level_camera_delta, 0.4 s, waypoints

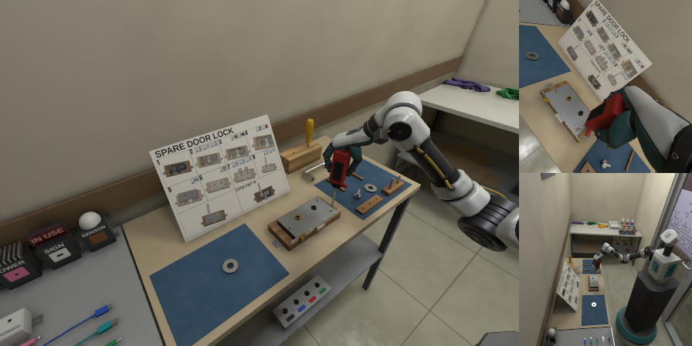R 220 441 582, -2 100 -2, -84 -1 54, 35, tips 15 21 124, 24 71 125, 5 72 125, -10 43 56, -22 42 50. Base. Camera 1452, -2 61 79, 100 3 0

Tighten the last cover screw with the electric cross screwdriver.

R460500480500500500485t504544481i497475491m500476489r500500500l501499500 B500500500
